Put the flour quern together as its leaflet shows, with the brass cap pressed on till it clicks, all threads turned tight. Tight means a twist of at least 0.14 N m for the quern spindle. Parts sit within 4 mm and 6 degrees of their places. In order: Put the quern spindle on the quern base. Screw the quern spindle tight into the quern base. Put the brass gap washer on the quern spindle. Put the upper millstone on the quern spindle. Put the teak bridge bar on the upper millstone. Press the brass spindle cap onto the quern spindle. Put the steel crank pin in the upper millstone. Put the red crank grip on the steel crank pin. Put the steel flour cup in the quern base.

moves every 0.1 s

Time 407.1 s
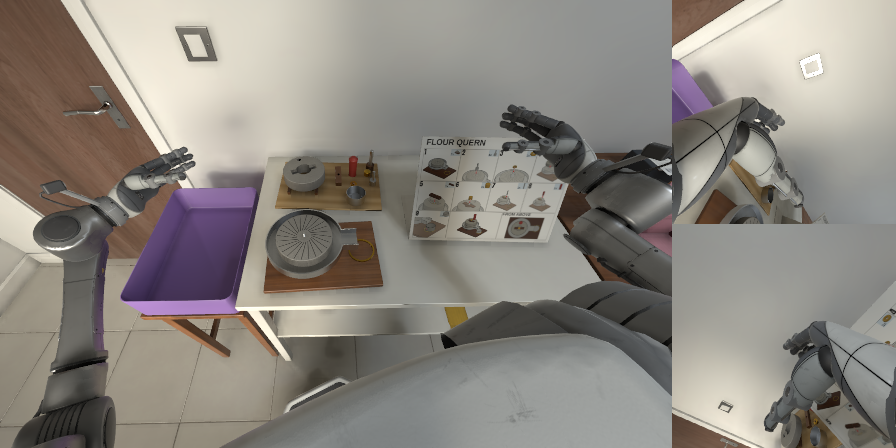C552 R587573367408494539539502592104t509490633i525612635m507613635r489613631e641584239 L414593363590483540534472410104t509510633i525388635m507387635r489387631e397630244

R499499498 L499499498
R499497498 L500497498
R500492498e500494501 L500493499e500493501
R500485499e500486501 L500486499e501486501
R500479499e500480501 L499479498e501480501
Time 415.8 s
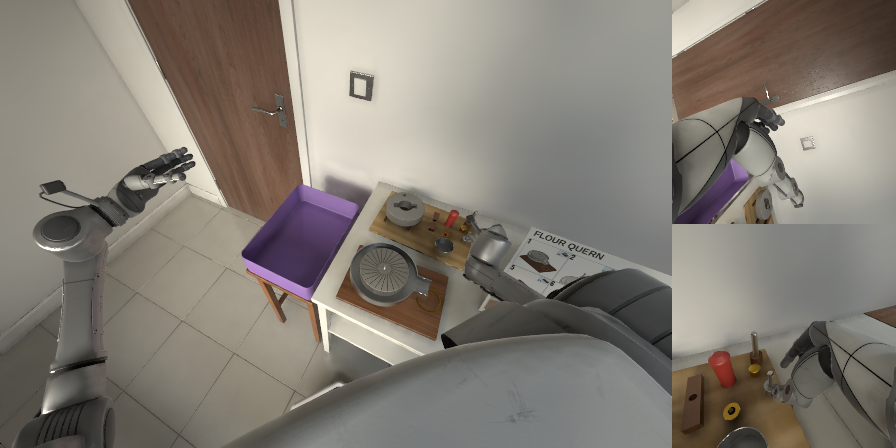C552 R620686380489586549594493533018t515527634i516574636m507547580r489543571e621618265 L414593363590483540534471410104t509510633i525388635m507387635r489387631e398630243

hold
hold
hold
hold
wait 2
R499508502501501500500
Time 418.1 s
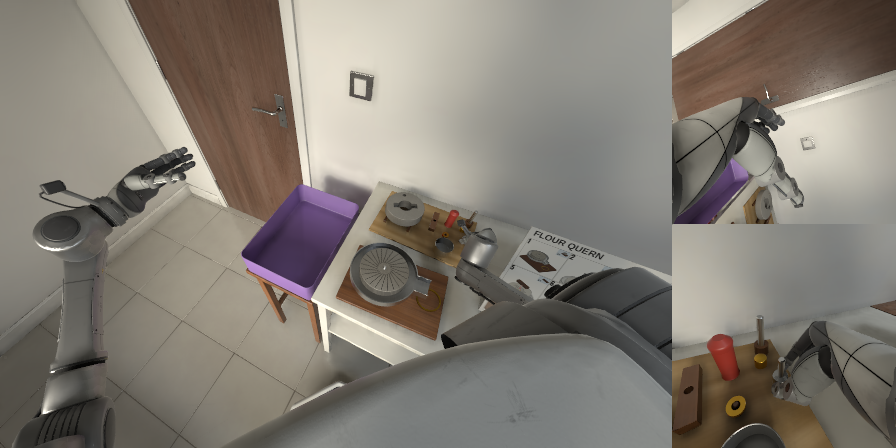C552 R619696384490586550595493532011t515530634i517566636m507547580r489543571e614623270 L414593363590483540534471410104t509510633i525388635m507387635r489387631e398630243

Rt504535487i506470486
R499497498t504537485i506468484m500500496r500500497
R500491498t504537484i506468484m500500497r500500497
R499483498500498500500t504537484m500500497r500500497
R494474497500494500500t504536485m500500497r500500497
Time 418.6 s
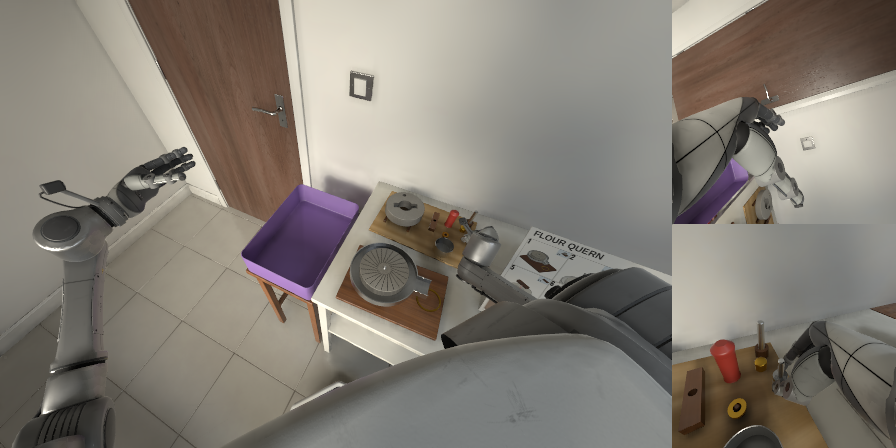C552 R619692384489586549594493534008t516532634i518566635m507548575r489543566e616622269 L414593363590483540534471410104t509510633i525388635m507387635r489387631e398630243

R487468493500491500500t504535485i505467483m500500497r500501497e520482491
R475470486501488500500t504536485m500500497r500501497e520482487
R462475480501487500500t504536485m500500497r500501497e515486485
R455480477500486500500t504536485m500500497e510491485
R452482477500486500500t504536485m500500497r500501498e507493487
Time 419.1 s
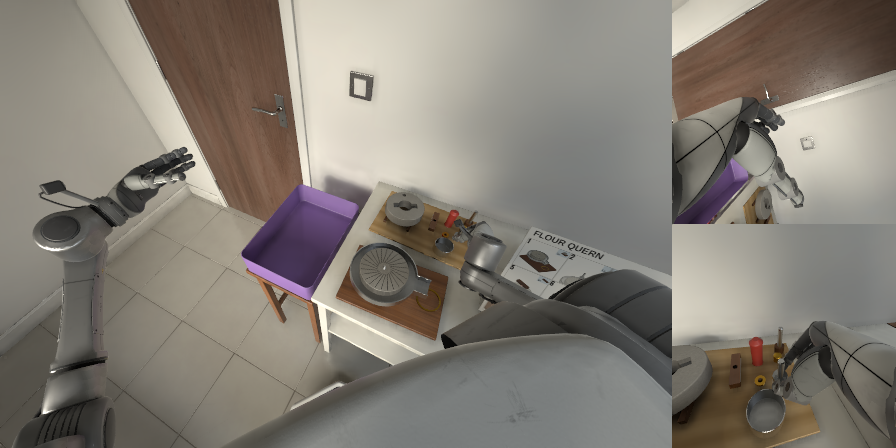C552 R602679375479586546584492553009t516532634i518565635m507548570r489545562e624614262 L414593363590483540534471410104t509510633i525388635m507387635r489387631e397630243

R452484476500487500500t504536485m500501498e506494489
R452484476500487501500t504536485r500502499e505494491
R452484476500486501500t504536485m500501499e504495493
R452484476500486501500t504536485e503496495
R452483476500486501500t504536485e502497497
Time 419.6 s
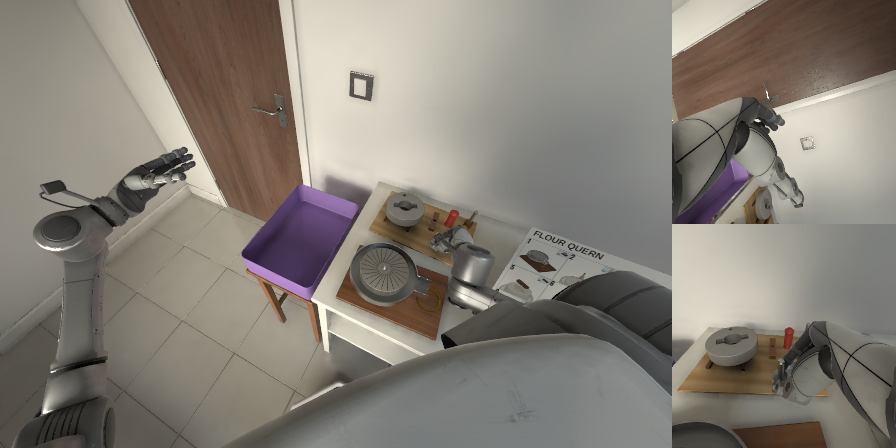C552 R577671363469586540570492571009t516532634i518565635m507549568r489547560e627612257 L414593363590483540534471410104t509510633i525388635m507387635r489387631e398630243

R452483476500486501500t505536485i505467484e501498500
R452484476500486500500t505536485e500500503
R452484476500486500500t505536485e499501505
R451484476500486501500t505536485e498503507
R452485477500486501500t505536485e496504509
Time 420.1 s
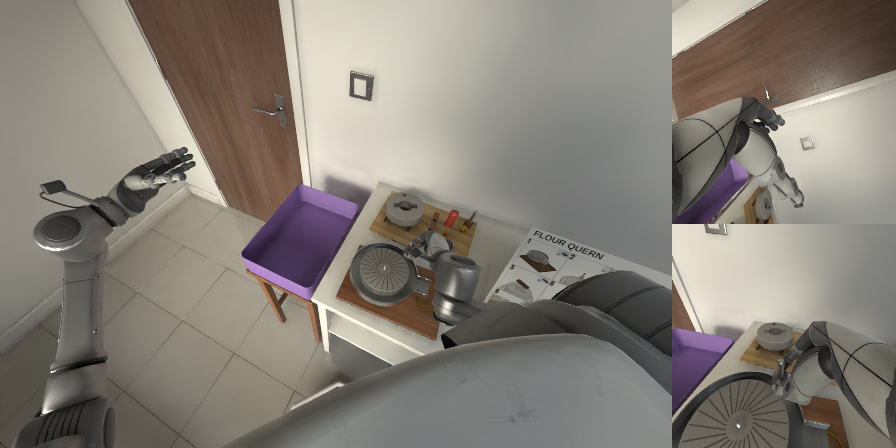C552 R552663351460586531551492586009t516532634i518566635m507549567r489547560e626612257 L414593363590483540534471410104t509510633i525388635m507387635r489387631e398630243

R455492478500486501500t505536485e495506510
R461501481500486500500t505536485
R475511487500488500500t505536485
R489516494499491501500t505536485
R497512498t505535485
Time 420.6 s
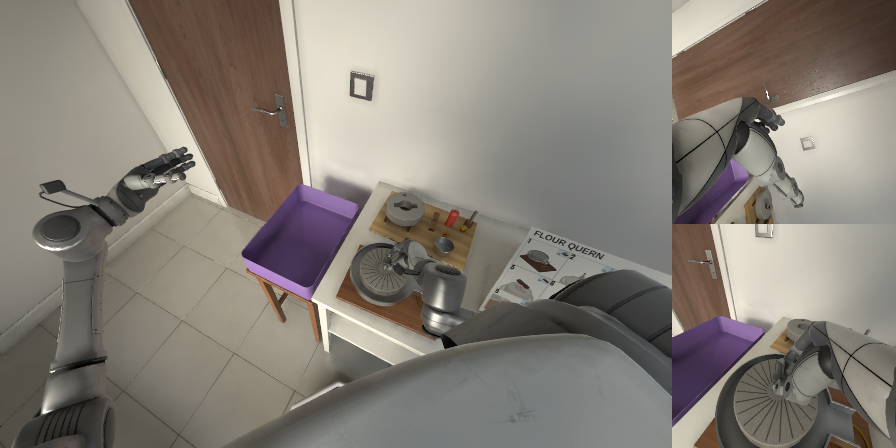C552 R538666344455586523533493594009t516532634i518566635m507549567r489547560e624615260 L414593363590483540534471410104t509510633i525388635m507387635r489387631e398630243

R499504499500498501500t505535485
Rt505536485
Rt505536485
R500499499t505536485
R500501500497500500500t505536485
R500503500495500500500t506536485
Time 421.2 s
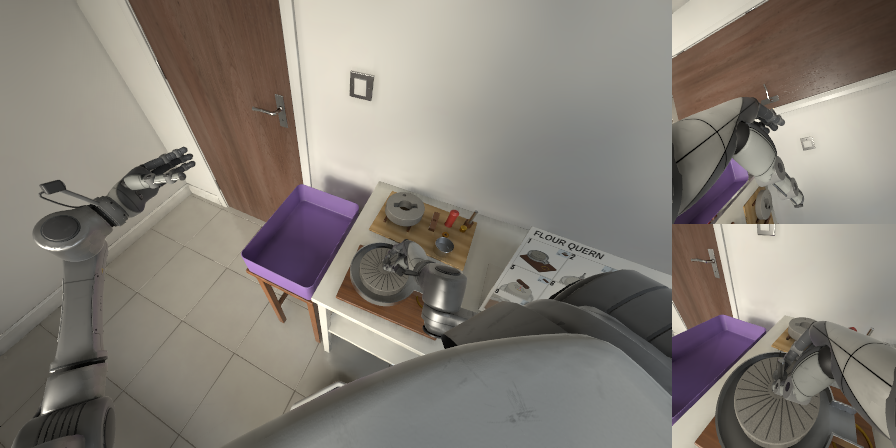C552 R538667344454586521533494594009t516532634i518566635m507549567r489547560e625615260 L414593363590483540534471410104t509510633i525388635m507387635r489387631e398630243

R499504500496500500500t506535485
R499505499t506535484
R500505498t506535485
R500499499t506535485i506467483
R500498499t505535485i506466483
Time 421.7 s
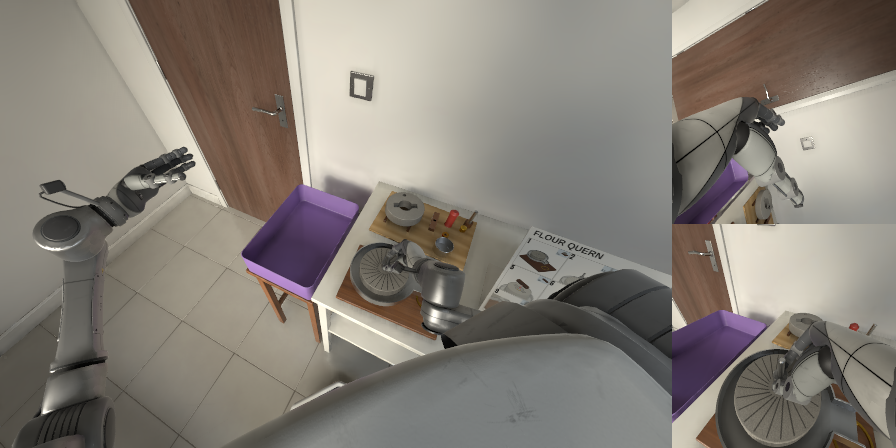C552 R537669345454587518533498595009t516533634i517566635m507549567r489547560e625614262 L414593363590483540534472410104t509510633i525388635m507387635r489387631e398630244

Rt505535485
Rt506535485
Rt506535485
Rt506535485
Rt505535485
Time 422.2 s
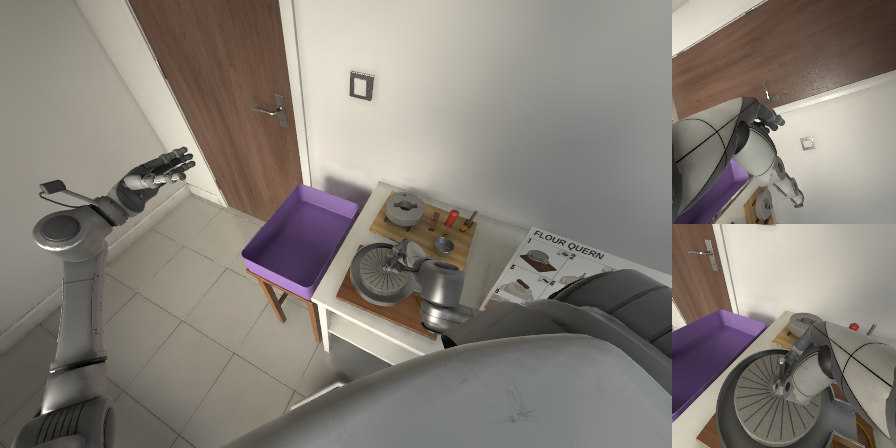C552 R537668344454587518533498595009t516533634i517566635m507549567r489547560e624614262 L414593363590483540534471410104t509510633i525388635m507387635r489387631e398630243

R500498499t505535485
R500496498t505535485
R500494498t505535485
R500494499t505535485
R500495499t505535485
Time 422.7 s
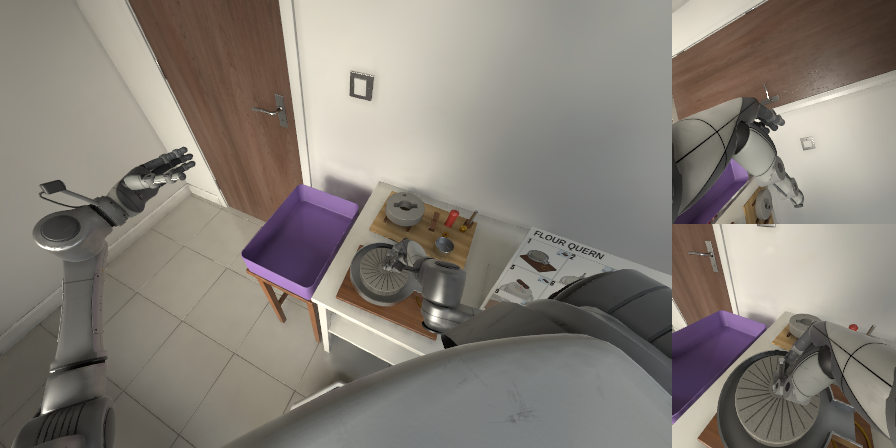C552 R537667344454587518533498595009t516533634i517566635m507549567r489547560e625614262 L414593363590483540534471410104t509510633i525388635m507387635r489387631e398630243

Rt505535485
Rt505535485
Rt505535485
Rt505535485
Rt505535485
Rt505535485
R500500498t505535485
Rt505535485
Rt505535485
Rt505535485
Rt505535485
R500499499t505535485
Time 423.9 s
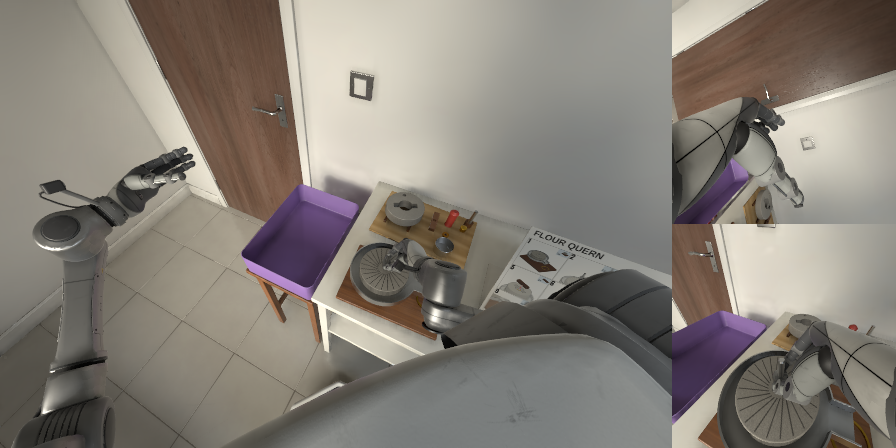C552 R537667344454587518533498595009t516533634i517566635m507549567r489547560e625614262 L414593363590483540534471410104t509510633i525388635m507387635r489387631e398630243

R500501499501500501500t505535485
R500503499t505535485
R500504499501500501500t505535485
R500503499t505535485
R500503499t505535485
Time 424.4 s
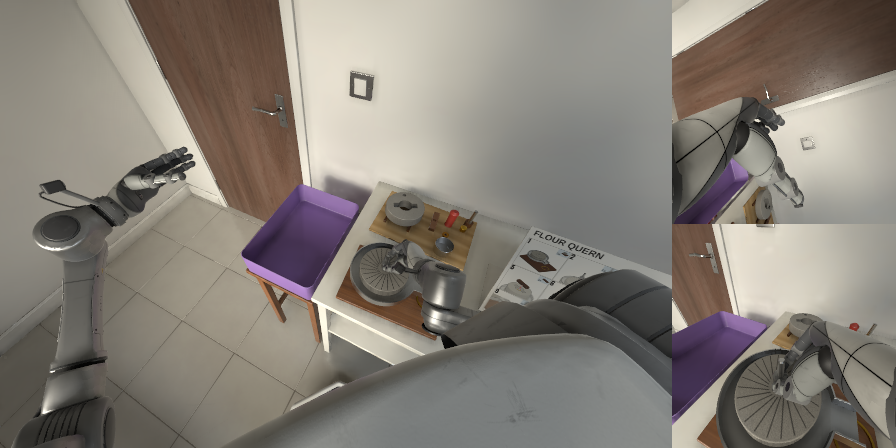C552 R537669344453586519533497595009t516533634i517566635m507549567r489547560e624615260 L414593363590483540534471410104t509510633i525388635m507387635r489387631e398630243

R500503499t505535485
R500503499t505535485
R500503499t505535485
Rt505535485
Rt505535485
Rt505535485
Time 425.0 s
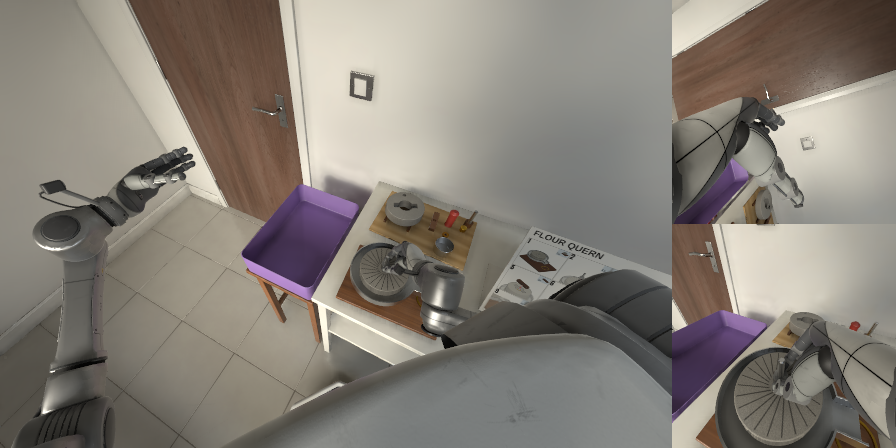C552 R537670344453586519533497595009t516533634i517566635m507549567r489547560e624616260 L414593363590483540534471410104t509510633i525388635m507387635r489387631e398630243

Rt505535485
R500500499500503500500t505535485
R500500498500510500500t505535485e488513493
R499500497500517500500t505535485
R498500497500524500500t505535485
R498500496500530500500t505535485e451539480
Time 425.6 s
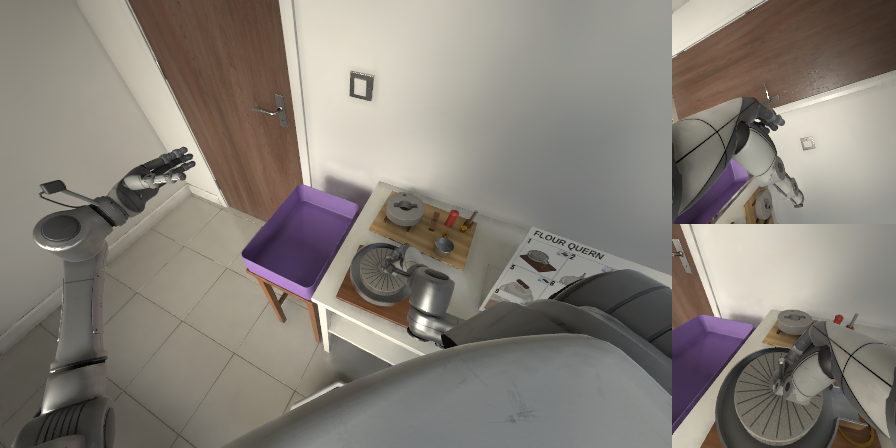C552 R537670344458586528552498585009t516533634i517566635m507549567r489547560e615624254 L414593363590483540534471410104t509510633i525388635m507387635r489387631e398630243

R498500496501532500500t505535485e444538483
R497500496500532499500t504535485e440535488
R497500497500532500500t504535485e438531493
R497500497500531500500t504535485
R496500497500531500500t504535485
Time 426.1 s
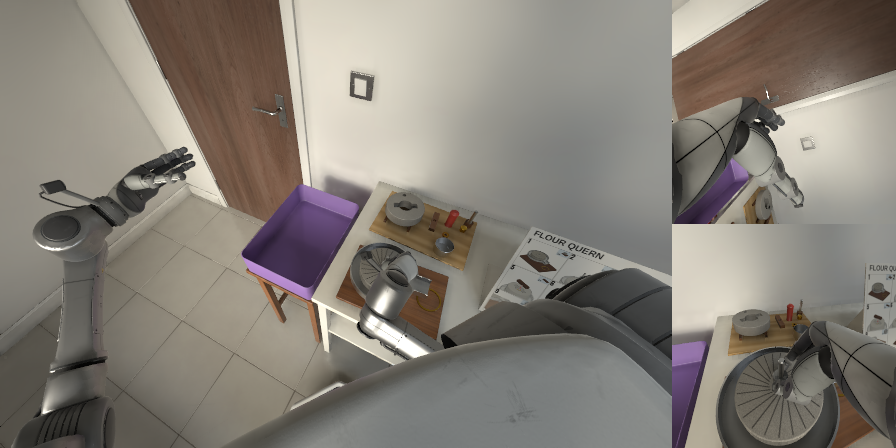C552 R537670344479586547590498544009t516533634i517566635m507549567r489547560e586641248 L414593363590483540534471410104t509510633i525388635m507387635r489387631e398630243

R496500498500532499500t504535485e437518507
R496500498500532499500t504535485e440513512
R496500498500530500500t504535485e445509514
R497500499499525500500t504534486e454506514
R498500499499519500500t504534486
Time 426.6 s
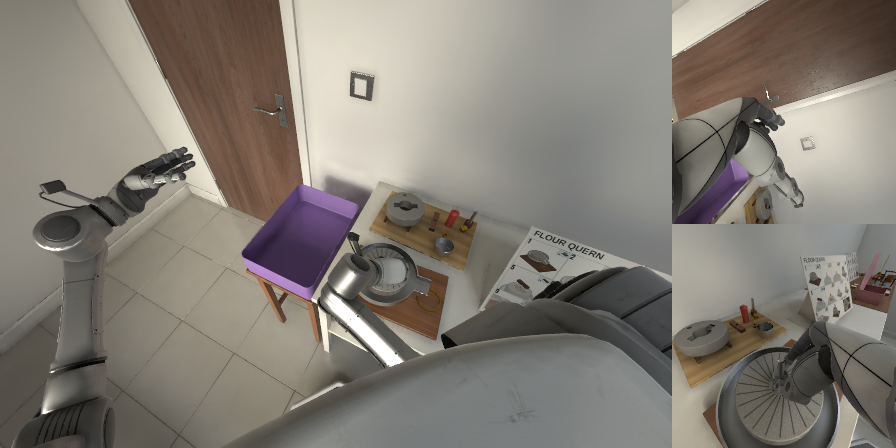C552 R537670343506586551600497493009t516533634i517566635m507549567r489547560e558647252 L414593363590483540534471410104t509510633i525388635m507387635r489387631e398630243

Rt504534486
R499500499500503500500t504535485
Rt504534486
Rt504534486
R501499499t504534486
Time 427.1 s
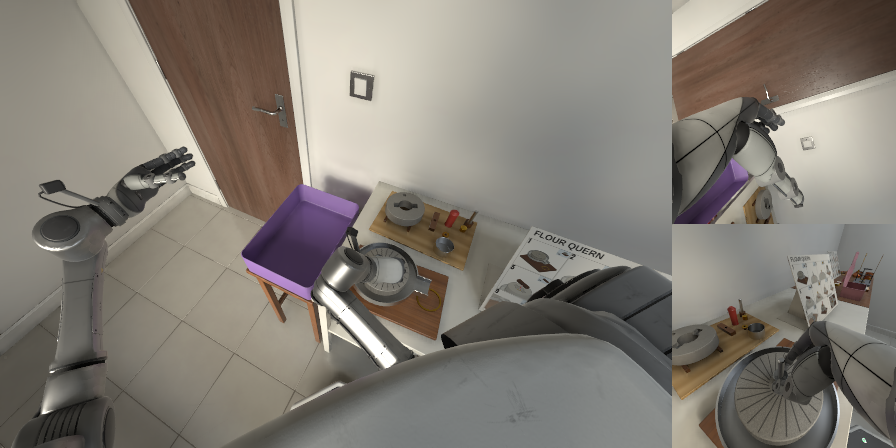C552 R537670343510586550599497484009t516533634i517566635m507549567r489547560e553647253 L414593363590483540534471410104t509510633i525388635m507387635r489387631e398630243

Rt504534486
Rt504535485
Rt504535485
R500500499t503525491i505475489
R500500499500499500500t500508498i501492498
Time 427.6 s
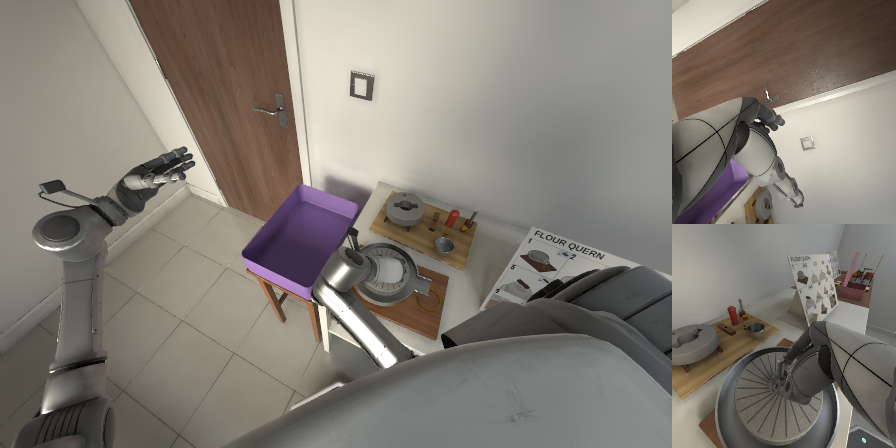C552 R537670343510586550599497484009t516533634i519566636m507549567r489547560e554647253 L414593363590483540534471410104t509510633i525388635m507387635r489387631e398630243

R500499499499497501500t500499500i499500500
R500499500499496502500i498500500
R501499499498494502500t500499500i499500499
R502497499496486504500t500499500
R504496500493477506500t499497500i499501499e532497496
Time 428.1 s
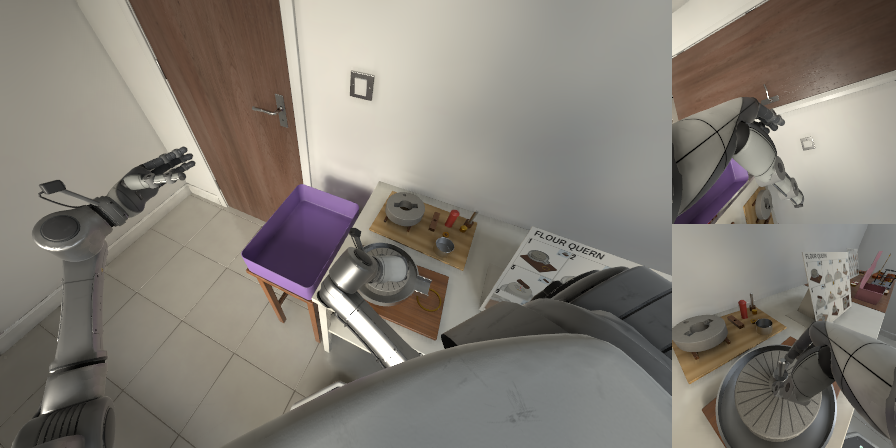C552 R537670343498589546600502501013t515531634i516570636m507549567r489547560e558647252 L414593363590483540534471410104t509510633i525388635m507387635r489387631e398630243

R506494502489468508500t499494500i500505500m500500502r500498503e546495500
R506493503486461508500t499494500i500508499m500498508r500497507e554491507
R505493504484457507500i500506500m500499505r500497507e555488515
R504493505483456505500i500502500m500499508r500499506e553485525
R502493506483456502500m500500506r500500504e549483536
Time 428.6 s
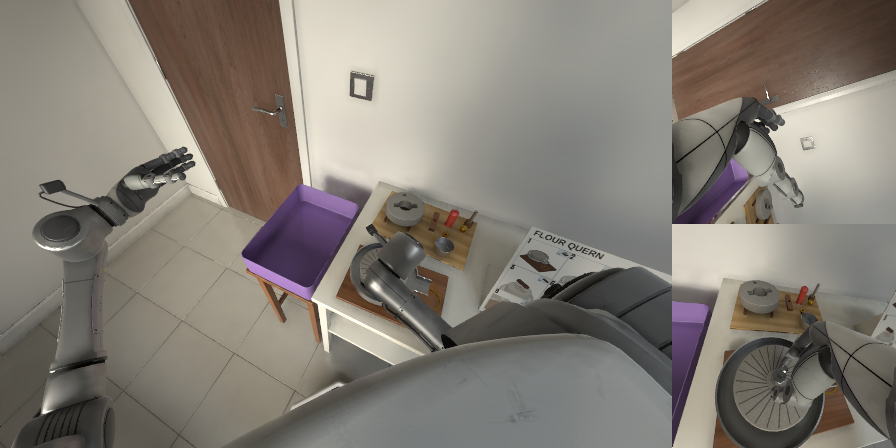C552 R537667344468595506574521563022t514524634i516577635m507547576r489543569e584642257 L414593363590483540534471410104t509510633i525388635m507387635r489387631e398630243

R501493506483455499500r500500503e544480544
R499493506483454497500e537477551
R498493506483454495500m500500501e530475555
R497493505486453493500t500501500e523473556
R496494503489451492500
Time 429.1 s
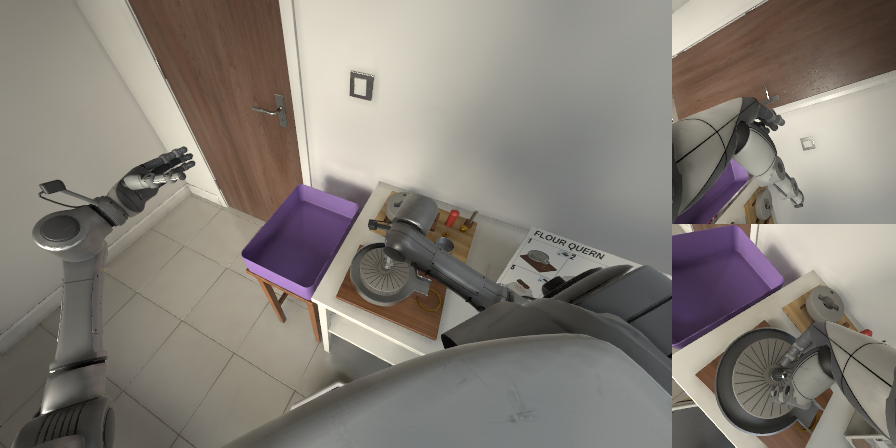C552 R536665344493592460508540591022t514525634i516577635m507547580r489543571e602630281 L414593363590483540534471410104t509510633i525388635m507387635r489387631e398630243

R495496501494448495500
R496497500498446498500
R496498499500444500500
R497498498500444501500
R497499497499444501500
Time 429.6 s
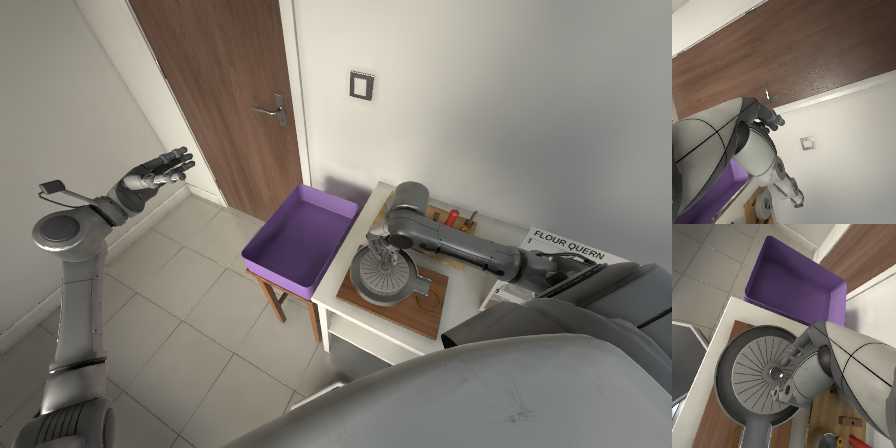C552 R536664344535590473430544556021t514525634i516577635m507547580r489543571e611615299 L414592363590483540534471410104t509510633i525388635m507387635r489387631e398630243

R497499496500445501500
R498499496500445501500
R499499495500444500500e502477524
R500499495500444500500e499479523
R501499495499444500500e498480522
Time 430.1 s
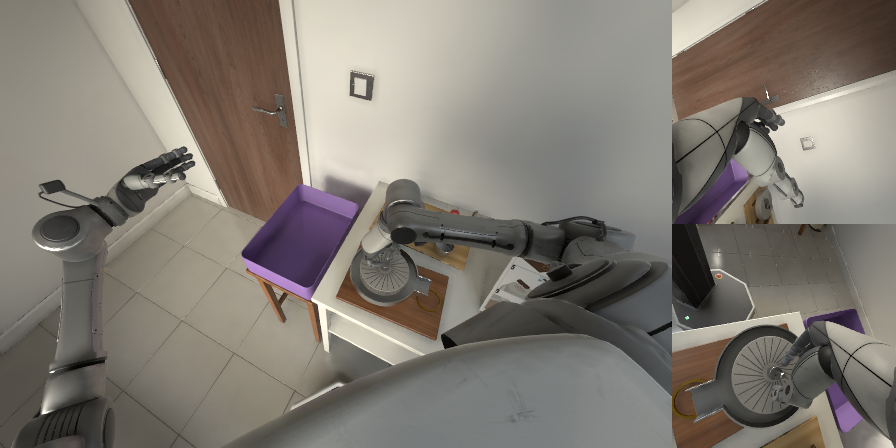C552 R536664344542590516416544470021t514525634i516577635m507547580r489543571e615602312 L414592363590483540534471410104t509510633i525388635m507387635r489387631e398630243

R502498496499444500500e497480521
R502498496499444500500
R503499496500444500500
R504499498500445500500
R504499498500445500500
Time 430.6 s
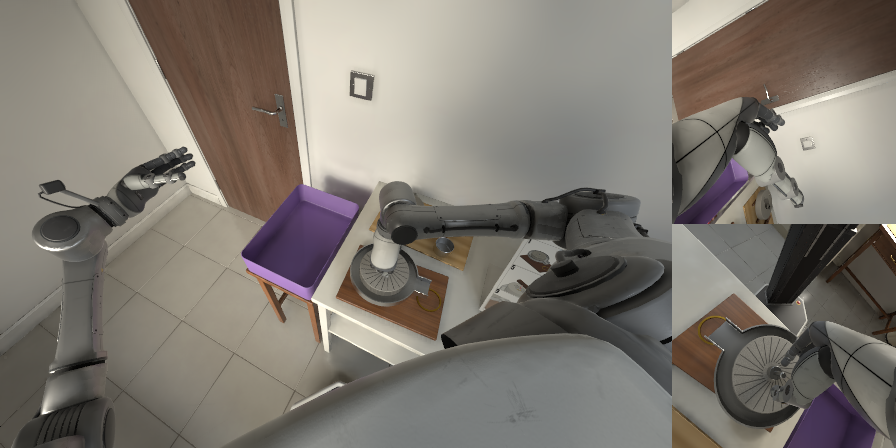C552 R536664343509590543481544412021t514525634i516577635m507547580r489543571e614591320 L414593363590483540534471410104t509510633i525388635m507387635r489387631e398630243

R505499499500444499500
R505499500500444499500
R504499501500444499500e498488509
R504499501500444499500e499489507
R503499501500447499500
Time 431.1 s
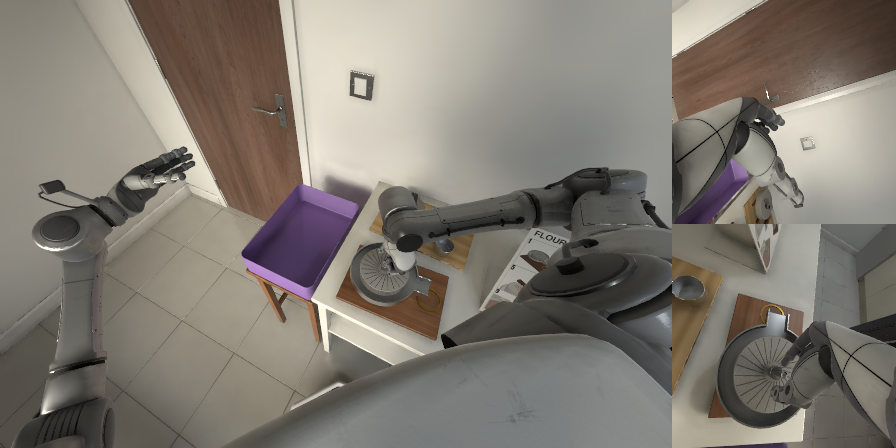C552 R537664343468590531565544438021t514525634i516577635m507547580r489543571e614583325 L414593363590483540534471410104t509510633i525388635m507387635r489387631e398630243

R503499501500455499500
R502499501500465500500
R500499500500481500500
R500499499500494500500
R500499499
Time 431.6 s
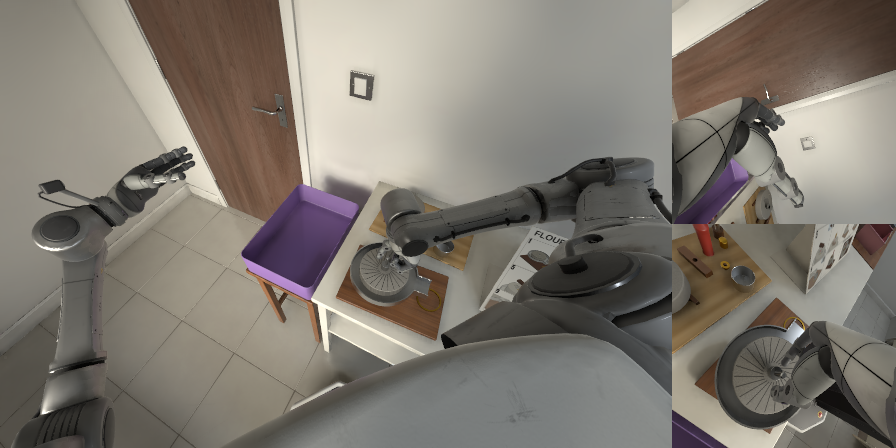C552 R537664343458590515585544470021t514525634i516577635m507547580r489543571e615579327 L414592363590483540534471410104t509510633i525388635m507387635r489387631e398630243

hold
Rt500501500i500498500
Rt501504500i500496500
Ri500496500
Rt501504500i500495500
Rt501503500i500495500
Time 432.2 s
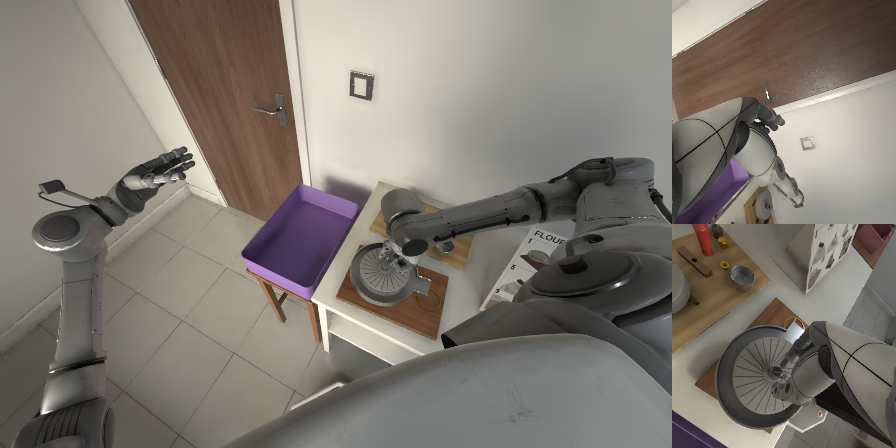C552 R537664343459590515585544470014t515530634i516572635m507547580r489543571e615579327 L414592363590483540534471410104t509510633i525388635m507387635r489387631e398630243

Rt501503500i500495500
Rt500503500i500495500
Rt500503500i500495500
Rt500503500i500495500
Rt501503500i501495500
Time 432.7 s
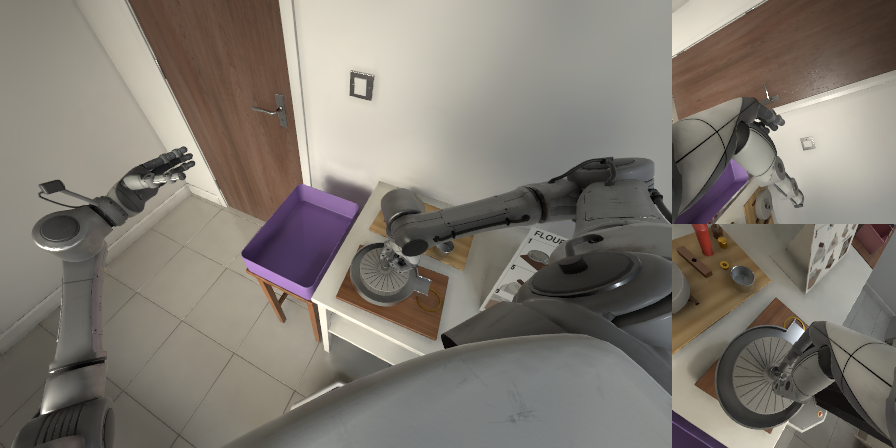C552 R537664343459590515585544470006t516534634i517565636m507547580r489543571e615579327 L414592363590483540534471410104t509510633i525388635m507387635r489387631e398630243

Rt500503500
Rt500503501i500500499
Rt501503500i500500499
R499499499t501505500
Rt500508498i501491498
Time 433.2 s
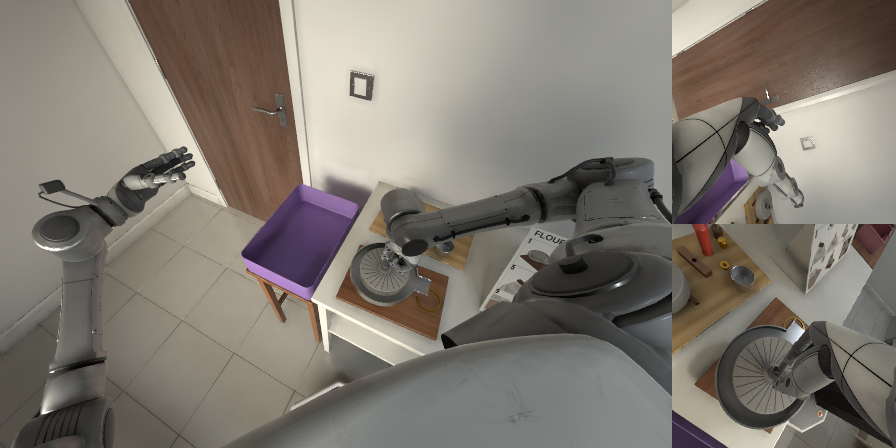C552 R537664343459590515585544470002t516538635i517564635m507547580r489543571e615579327 L414593363590483540534471410104t509510633i525388635m507387635r489387631e398630243

Rt502520492i504477491m500500497r500500497
Rt504531485i507466483
Rt504533484i507466482m500500496r500500497
R499498499500503500500t504533484m500500497r500500497
R498498497501514501500t503529486i506470485m500500497r500500497
R498498496501529501500t504532484i507467483m500500497r500500497
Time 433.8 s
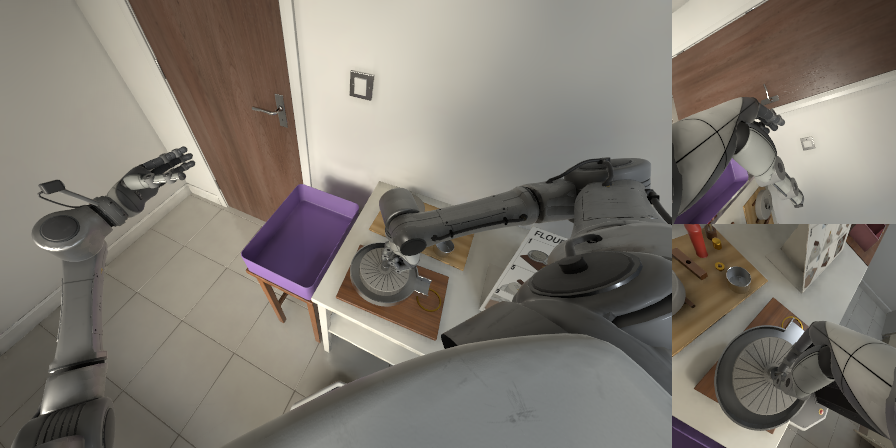C552 R537664343461590518582543463000t517540634i517562635m507547575r489544566e614580327 L414592363590483540534471410104t509510633i525388635m507387635r489387631e398630243

R496498496501543501500t503532484m500500497r500501497
R495498496501552501500t504533484m500500497r500501497
R495498497501555502500t504533484m500500497r500501497
R494498498501556502500t504533484m500500497r500501498e500517490
R494498499501556501500t504533484m500500497
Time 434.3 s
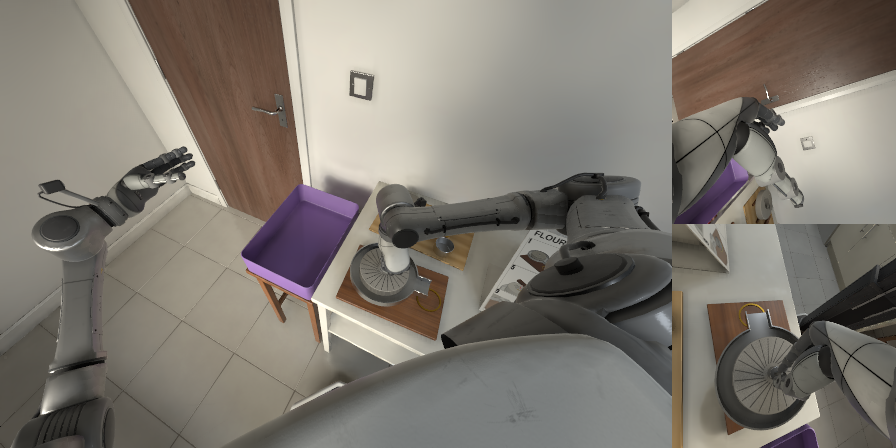C552 R536664343490590542522543413000t517539634i517562635m507548570r489545561e613587324 L414593363590483540534471410104t509510633i525388635m507387635r489387631e397630243

R494498500501556501500t504533484m500501498r500502499
R494498501502556501500t504533484
R495498502502556501500t503533484
R495498502502556501500t503533484e502519483
R496498503502556500500t503533484e501521482
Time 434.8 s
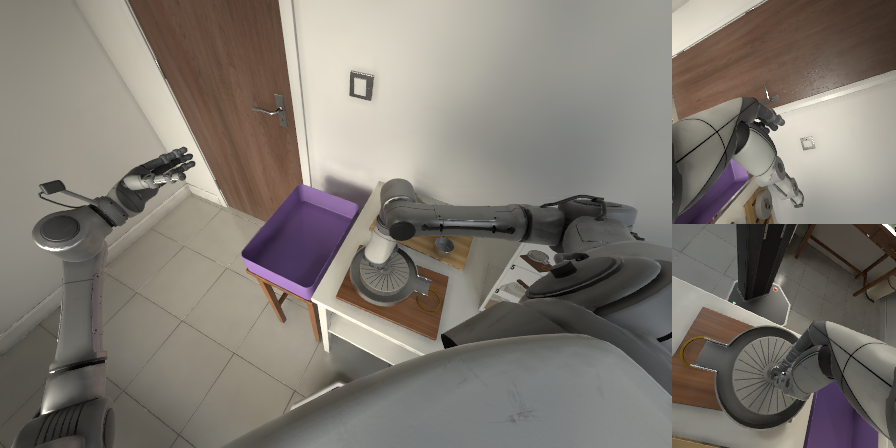C552 R536664343531590530437543436000t517539634i517561635m507549568r489547560e614596317 L414593363590483540534471410104t509510633i525388635m507387635r489387631e398630243

R497498504502556500500t503533484e501521481
R498498504502556499500t503533484e500522481
R499498504502556499500t503533484e498523480
R500498504502556499500t503533484e496524479
R501498504501556499500t503533484e493525478
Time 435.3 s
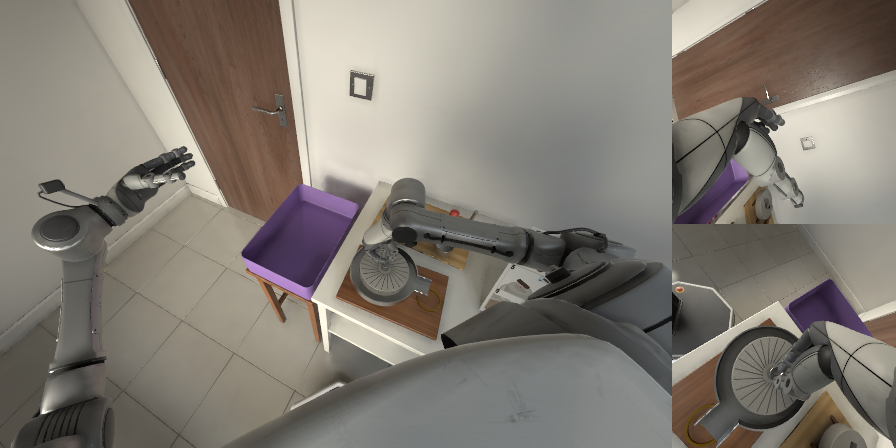C552 R536664344541590489412543521000t517539634i517561635m507549568r489547560e614607306 L414592363590483540534471410104t509510633i525388635m507387635r489387631e397630243

R502498503501555498500t503534484e490526478
R503498503500555498500t503534484
R503498502500556498500t503534484
R504498501500556498500t503534484
R504498500500556498500t503534484
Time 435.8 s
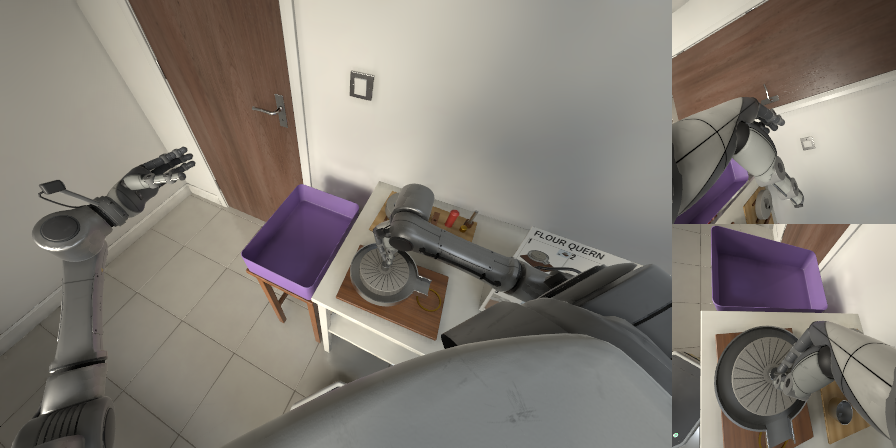C552 R536664345512590459471543586000t517539634i517561635m507549568r489547560e609621292 L414593363590483540534471410104t509510633i525388635m507387635r489387631e398630243

R504498499499556498500t503534484
R504498498499556499500t503534484
R503498497499555499500t503534484
R503498496498555499500t503534484e471519491
R502498495498553499500t503534484e504494514
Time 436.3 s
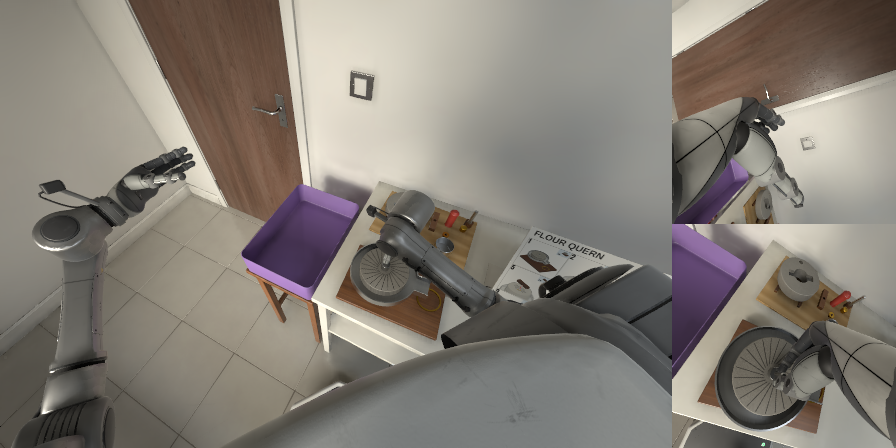C552 R537664345470590468558543569000t517539634i517561635m507549568r489547560e594635280 L414593363590483540534471410104t509510633i525388635m507387635r489387631e398630243

R501498495498550499500t503534484e528474532
R501498495498544500500t503534483e528471535
R500498495498536501500t503534483e518478527
R499498497498522501500t503534484e509487517
R499498498t503534484
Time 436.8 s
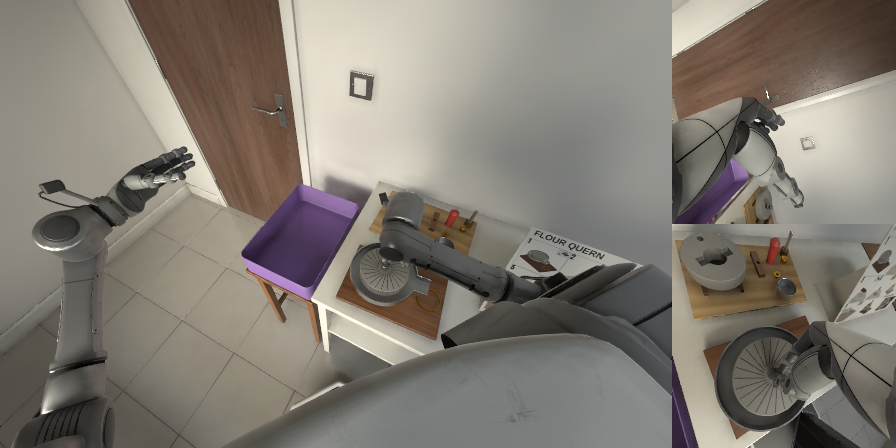C552 R537664344457590495589543513000t517539634i517561635m507549568r489547560e605624292 L414593363590483540534471410104t509510633i525388635m507387635r489387631e398630243

Rt503534484
Rt503534484
Rt502528488i505474487
R499498499499498501500t501511496i502489496
R499498499500497501500t500499500i499500500
